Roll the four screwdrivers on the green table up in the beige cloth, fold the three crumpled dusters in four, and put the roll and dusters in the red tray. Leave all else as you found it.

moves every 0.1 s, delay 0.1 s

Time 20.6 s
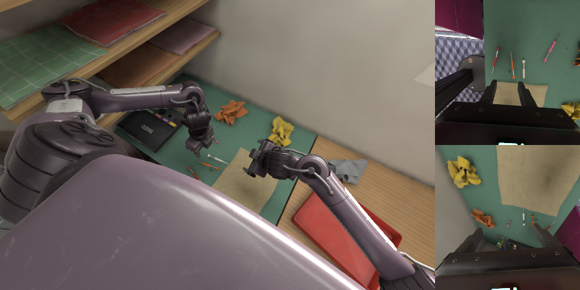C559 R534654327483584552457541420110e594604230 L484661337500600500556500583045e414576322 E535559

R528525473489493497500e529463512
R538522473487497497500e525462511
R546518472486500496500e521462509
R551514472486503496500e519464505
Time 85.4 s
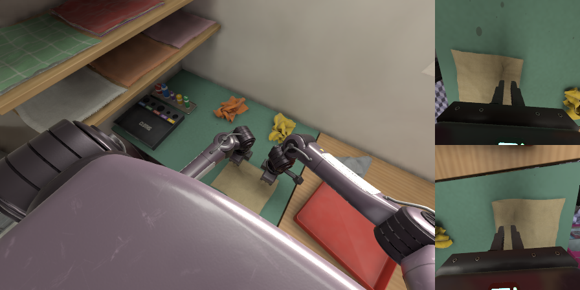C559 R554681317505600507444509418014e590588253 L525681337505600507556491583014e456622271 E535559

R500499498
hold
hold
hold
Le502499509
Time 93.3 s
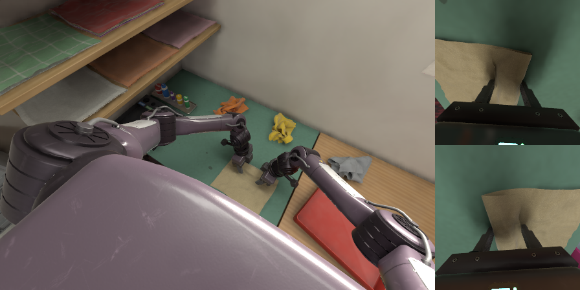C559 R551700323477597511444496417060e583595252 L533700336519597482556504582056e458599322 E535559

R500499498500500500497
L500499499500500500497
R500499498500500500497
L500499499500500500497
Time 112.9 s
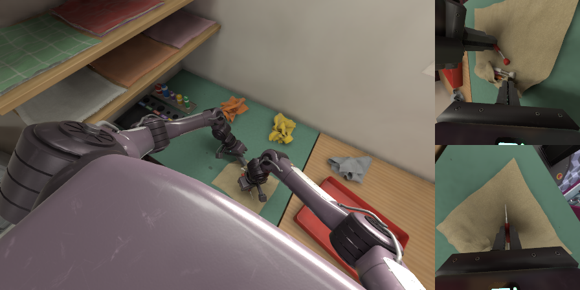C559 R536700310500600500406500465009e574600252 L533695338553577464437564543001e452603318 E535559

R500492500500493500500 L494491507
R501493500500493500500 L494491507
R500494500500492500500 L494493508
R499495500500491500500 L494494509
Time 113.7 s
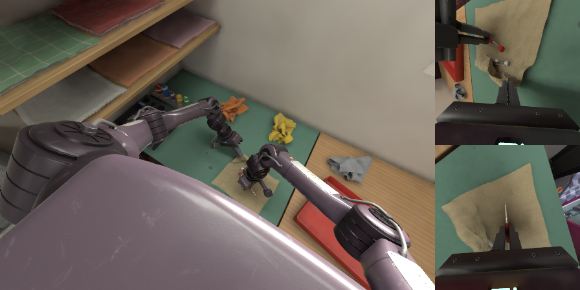C559 R535695312500600500418500443009e576596255 L528689347553577464437564543002e451599322 E535559

R498497504500488500500 L494497509
R498497504500486500500 L495497509
R497498505500486500500 L495497509
R497498506501487500500 L496497508
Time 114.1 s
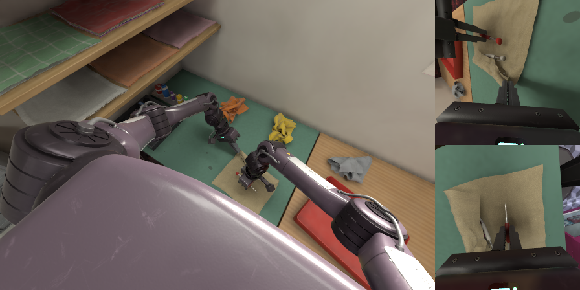C559 R534694314500600500431500428009e574594258 L525689353553577464437564543002e454597324 E535559

R498498504501490500500 L497498505
R498499502500494500500 L498498502
R499499500500497500500
hold
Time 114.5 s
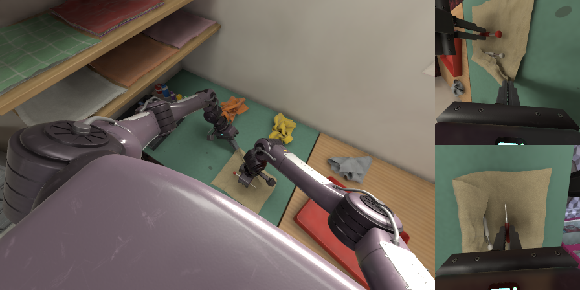C560 R533694316500600500443500418009e571593260 L524688356553577464437564543002e457595326 E535559

hold
L500498497
hold
L500498498
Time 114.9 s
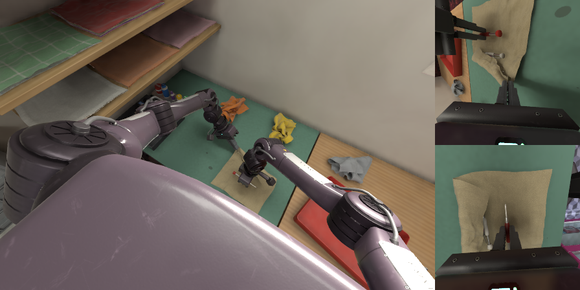C559 R533694317500600500444500417009e571592260 L524688356553577464437564543002e457595326 E535559

L501499501502499500500
L503499504504498501500
L503500507506497501500
L504501509507496501500
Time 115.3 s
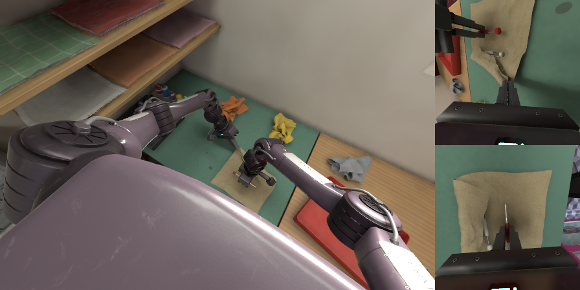C560 R533694317500600500443500418009e571592260 L524688357553578466436563544002e456595325 E535559

L505503510507495501500
L506503510508496501500
L506504509507496501500
L505506508507497501500
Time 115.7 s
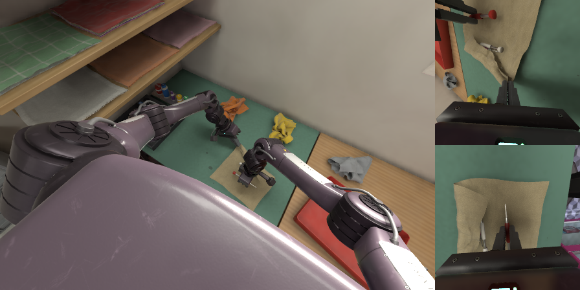C559 R533694317500600500443500418009e571592260 L526690362553582478432557547002e452597324 E535559

L505508507506498501500
L504507506505498501500
L503505504504498501500
L501503501503499501500
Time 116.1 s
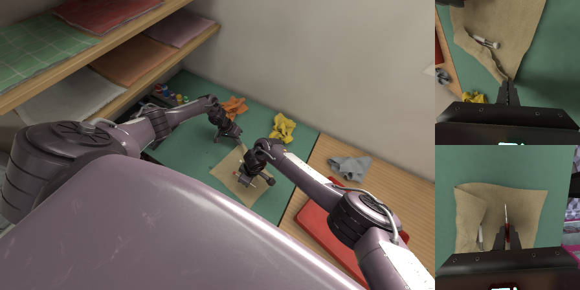C559 R533694317500600500443500418009e571592260 L529694367553584487429552549002e453598323 E535559

hold
L500499499
hold
hold
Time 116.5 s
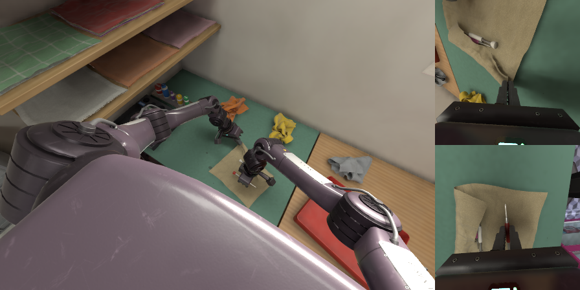C559 R533694317500600500443500418009e571592260 L529695367552585490429550549002e453599322 E535559

L500498498
hold
hold
hold
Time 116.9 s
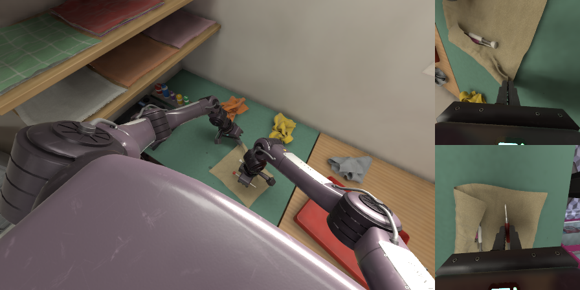C559 R533694317500600500443500418009e571592260 L529695367552585490429550549002e453599322 E535559

hold
hold
hold
hold
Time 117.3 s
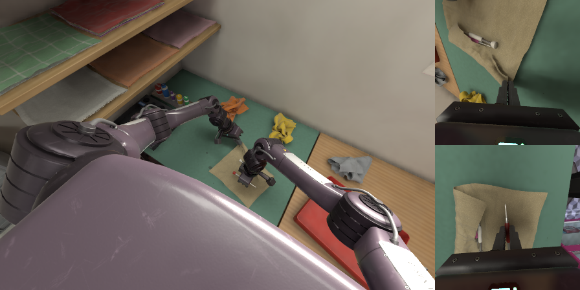C559 R533694317500600500443500418009e571592260 L529695367552585490429550549002e453599322 E535559

hold
hold
hold
hold
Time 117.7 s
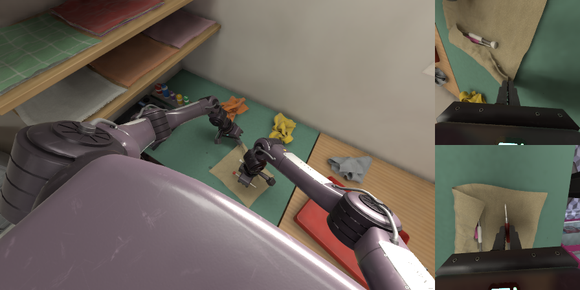C559 R533694317500600500443500418009e571592260 L529695367552585490429550549002e453599322 E535559

hold
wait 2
Re496506497
Re495513491
Re494515489
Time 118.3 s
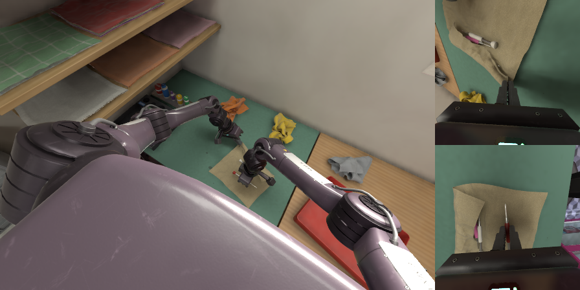C559 R533694317500600500443500418009e571594260 L529695367552585490429550549002e453599322 E535559

Re494515488
Re493515488
Re492514488
Re491514488
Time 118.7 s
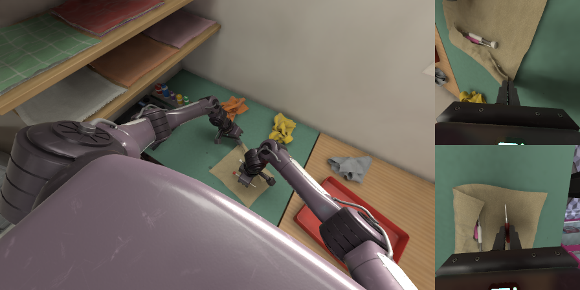C559 R533694317500600500443500418009e569601254 L529695367552585490429550549002e453599322 E535559

Re490513488
Re489513487
Re489512487
R500500499e490510489
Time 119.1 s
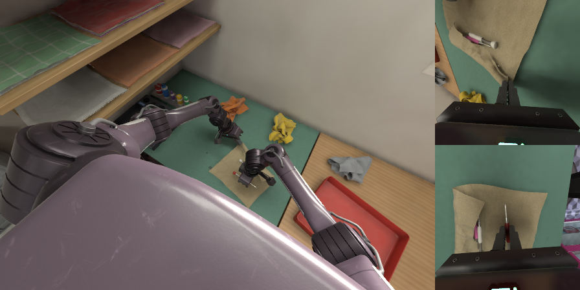C559 R533694317500600500443500418009e565607247 L529695367552585490429550549002e453599322 E535559

R500500503503501498500e495506493
R500499508507503495500
R501499513509505493500
R502499516510506492500
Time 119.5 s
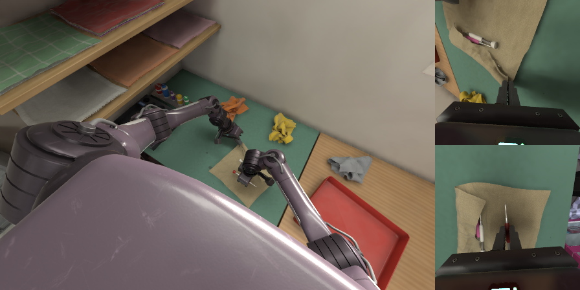C559 R533694319504600504442506419009e563611243 L529695367552585490429550549002e453599322 E535559

R503499518511506491500
R503500518510505492500
R503500518509505493500
R503501516508505494500
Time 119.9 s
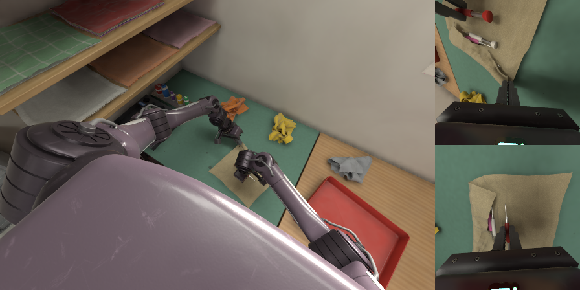C559 R534694327517597518437525427009e565609245 L529695367552585490429550549002e453599322 E535559

R503504514505502496500
R503508511502500499500
R502507507
R501504503
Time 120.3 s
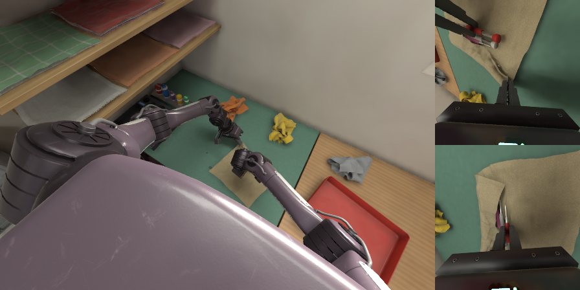C559 R535697334524594525436534432009e562606250 L529695367552585490429550549002e453599322 E535559

hold
hold
R500499498500500500511
hold
hold
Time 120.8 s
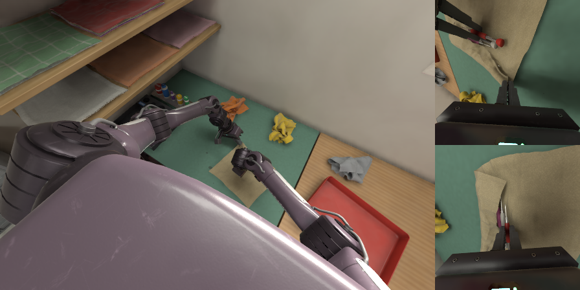C559 R535698335523594525436534431009e560605251 L529695367552585490429550549002e453599322 E535559

hold
hold
hold
hold
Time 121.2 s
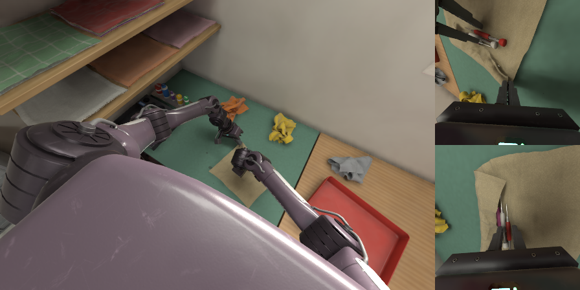C559 R535698335523594525436534431020e560605251 L529695367552585490429550549002e453599322 E535559

hold
R500495498 L498495498499500500500
R499491497 L495492497
R497487495 L493489496498501500500
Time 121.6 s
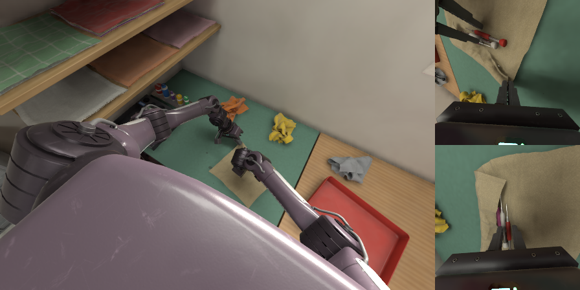C559 R535697335523594525436534431020e560605251 L529694367552585489429550549002e453599322 E535559

R497485494 L492487494498501499500
R496484493501500499500 L491486494498501499500
R497485491502500498500 L490488494498501499500
R500487489503500497500 L491489495499500498500
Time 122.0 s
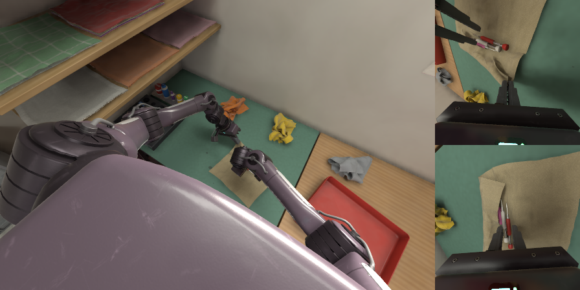C559 R534691333524594525436535432020e564607248 L525689366553584486430552548002e447598322 E535559

R504489487504500497500 L492491495e488496500
R506490486503500497500 L493493496500499498500
R508492486503500497500 L494494497
R509494486503500497500 L496496496500500499500
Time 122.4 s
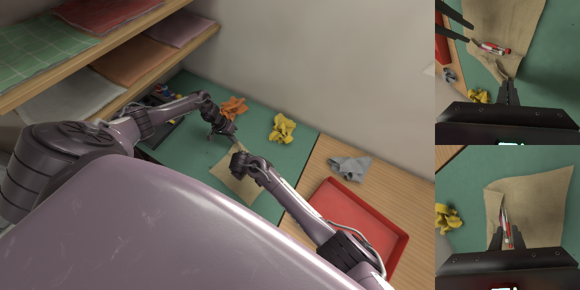C559 R535686328528591530438541434020e570609243 L522686365555582486431554547002e441597322 E535559

R510495486503500497500 L496496497500500499500
R510496487502500498500 L497496497
R510496486502500498500 L497497497500499499500
R510497486502500498500 L497498497
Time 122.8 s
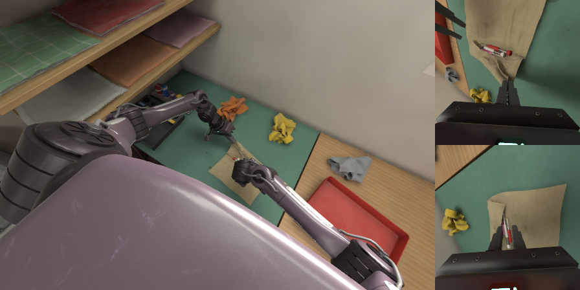C559 R539684323532589534439546435020e577609239 L520684364556581485432556547002e438597321 E535559

R511498487502500498500 L497498498500500499500
R509499490 L498498498500500499500
R505499493501500499500
R502499496
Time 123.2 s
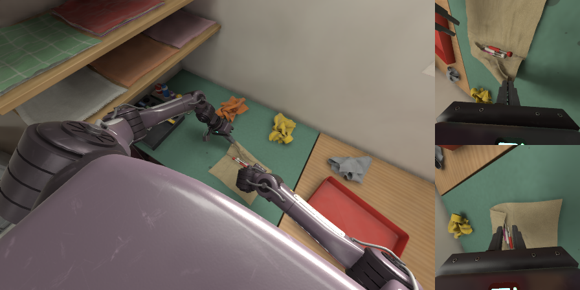C559 R543684318534587536441549437020e582608235 L519684363558581486432557546002e436597321 E535559

hold
hold
R501501499499504502524
R502502500499507504500 L501500499
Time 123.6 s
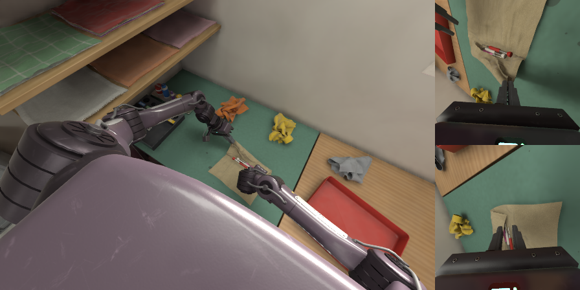C559 R544684317534587537441550437020e583608235 L519684363558580486432557546002e436597320 E535559

R503503500499510505500
R504503500498512506500 L501500499
R505503501498512507500 L501500499
R505504500499513507500
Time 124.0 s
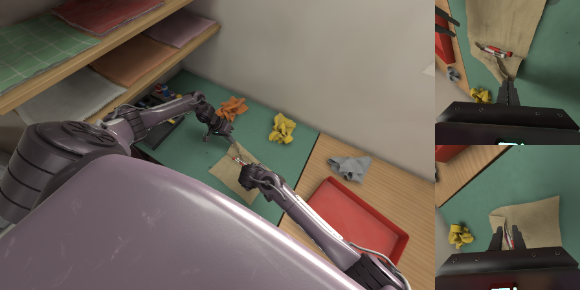C559 R545685318532590529429544445027e579611233 L519685363558580486432557546002e437597320 E535559

R505504500499513506500 L501500499
R504504500498513506500 L501500499
R505504501498513507500 L501500499
R505503501498513507500
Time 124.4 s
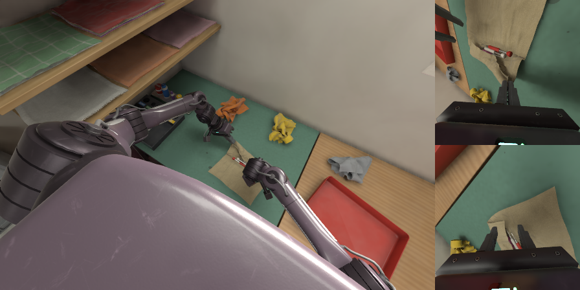C559 R547687318528594520415534460044e573614231 L519685364558580486432557546002e437597321 E535559

R505503500498513507500 L501500499
R504504500498513507500 L501500499
R504504500498513506500 L501500499
R505503501499513506500 L501500499
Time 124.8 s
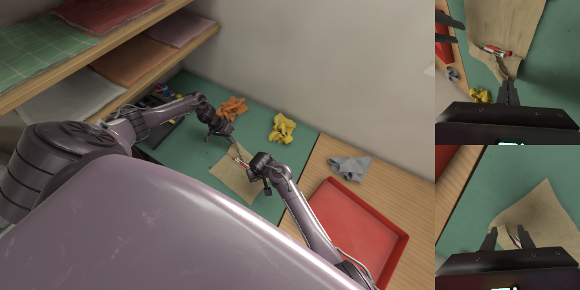C559 R549689319522597513406524475044e567616230 L520686364558580486432557546002e438597321 E535559

R505504501499512507500 L501501498
R505504500498513507500 L501501498
R504503500498513507500
R504503500498513506500 L501500499
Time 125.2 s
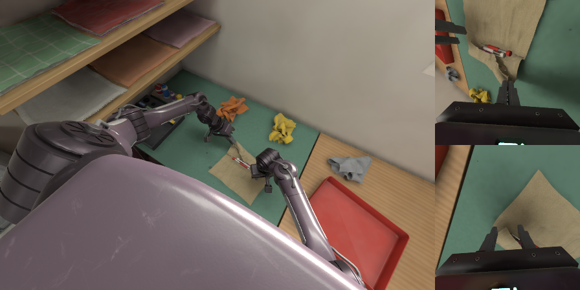C559 R551691320512599505401512497044e562617231 L520686364558580486432557546002e439597321 E535559

R504504501498513506500
R505504501499512506500 L501500499
R504502500499509505500
R502501498499506503500
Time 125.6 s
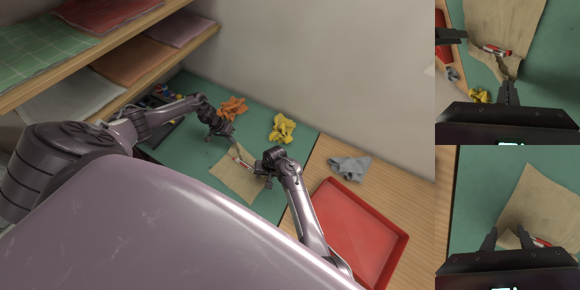C559 R553693321503600501401503516044e558616234 L520687364558580486432557546002e440597321 E535559

hold
hold
hold
hold
hold
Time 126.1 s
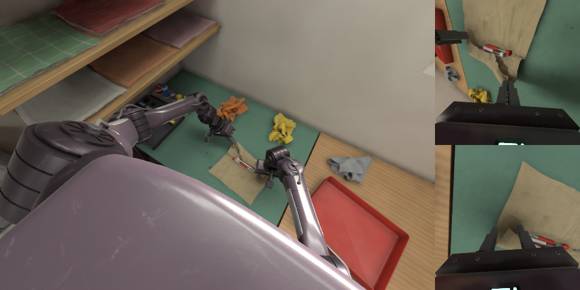C559 R554694321500600500402500521044e557616234 L521687364558580486432557546002e440597321 E535559

R501499500
hold
R501499499
hold
L500499498
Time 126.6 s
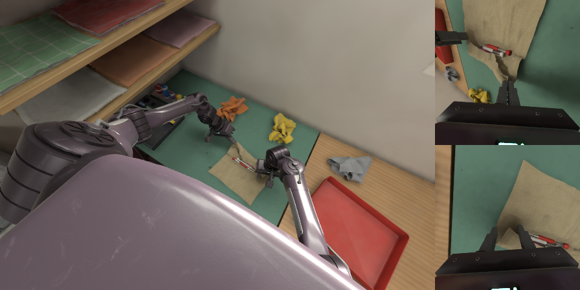C559 R554694321500600500402500521044e558616234 L520687364558580486432557546002e440597321 E535559

hold
R500501499500500500495
R500503499
R499505500
R498508501
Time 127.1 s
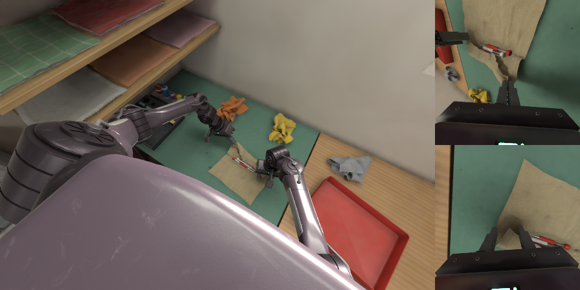C559 R554695321500600500402501521040e558616235 L520687364558580486432557546002e440597321 E535559

R499509502501500500497
R499509502
R499508501
R499505500
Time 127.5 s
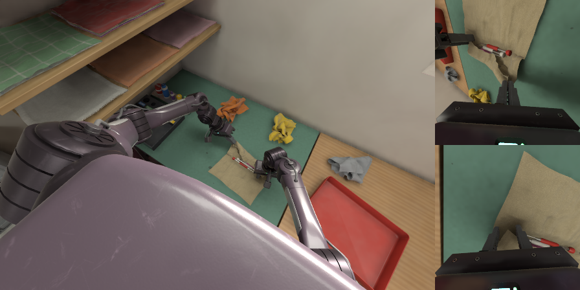C559 R553699322500600500402500521036e558615237 L520687364558580486432557546002e440597321 E535559

R500502500
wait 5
R500499498
hold
hold
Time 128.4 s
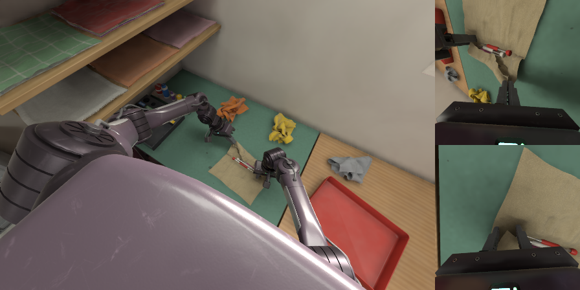C559 R553701323500600500402500521036e558614238 L520687364558580486432557546002e440597321 E535559

R500499498
hold
R500499498500500500497
R500499499
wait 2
R500499498500500501497
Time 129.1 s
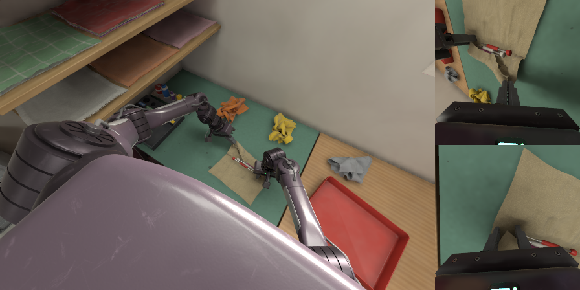C559 R553701323500600500402500521033e558614238 L520687364558580486432557546002e440597321 E535559

hold
R500499498500500500497
hold
R500499499500500500497
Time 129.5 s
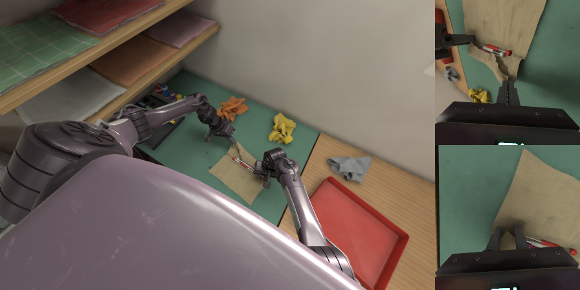C559 R553701323500600500402500521027e558614238 L520687364558580486432557546002e440597321 E535559

hold
R500499499500500500497
hold
R501499498500500500497
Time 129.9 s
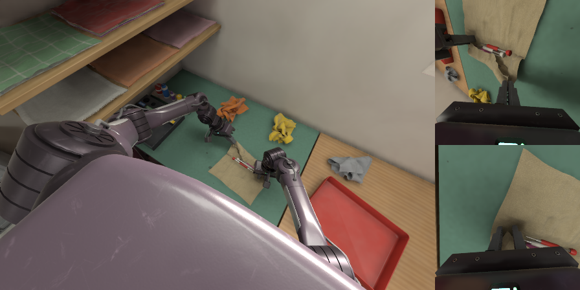C559 R553701323500600500402500521021e558614239 L520687364558580486432557546002e440597321 E535559

hold
R500499498501500500497
hold
R500500498500500500497
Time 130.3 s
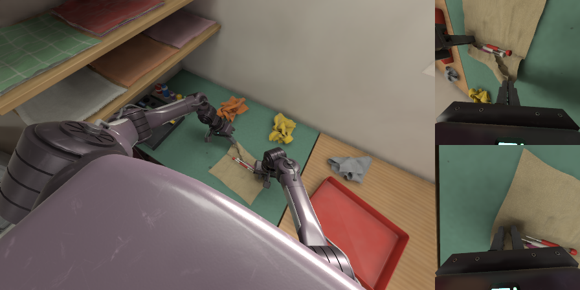C559 R553700323500600500402500521015e558614238 L520687364558580486432557546002e440597321 E535559

R500499499
R500499499500500500497
hold
R501499499500500500497
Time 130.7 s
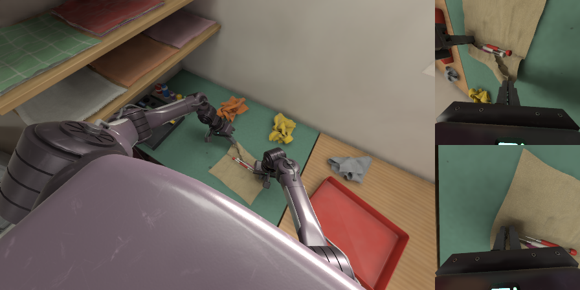C559 R553701323500600500402500521008e558614238 L520687364558580486432557546002e440597321 E535559

hold
hold
hold
R500495498501501500497
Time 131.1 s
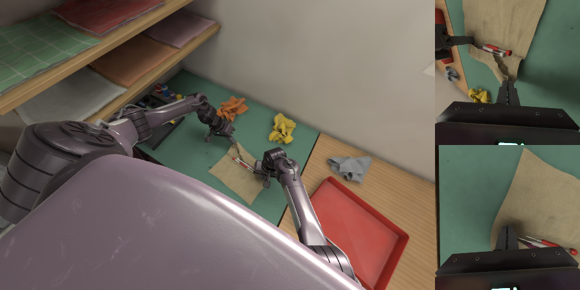C559 R553701323500600500402500521002e558614239 L520687364558580486432557546002e440597321 E535559

R502491498503501500500
R504488498504501499500
R505486499504502499505
R507485501505502499500e506502494
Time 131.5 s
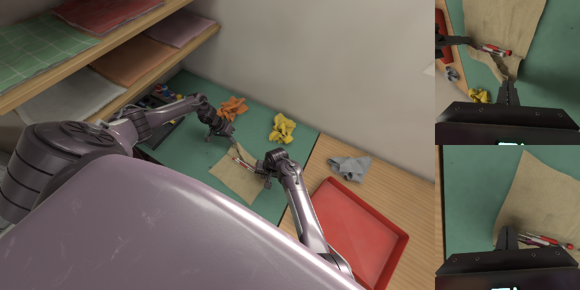C559 R554697323501600504403500523001e558616235 L521687364558580486432557546002e440597321 E535559

R507486502505502499500
R509487502505502499500
R510488503504502500500
R511489504504502499500
